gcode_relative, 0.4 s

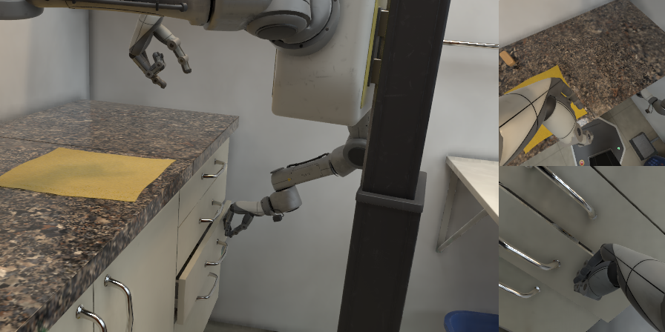R 400 -456 43, 42 8 -91, 89 17 42, 0, tips 17 44 134, 25 55 135, 6 52 135, -11 55 131. L 375 26 611, -51 -38 -77, -82 -4 57, 33, tips 13 -17 134, 16 -84 135, 7 -47 80, -11 -44 71. Base. Camera -152 1000 742, 31 -91 -28, -93 -35 8

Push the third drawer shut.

T1 G91 G1 X6.6 Y1.3 Z0.0
T2 G91 G1 X0.0 Y0.0 Z0.0 A0.0 B0.0 C0.0 S33.0
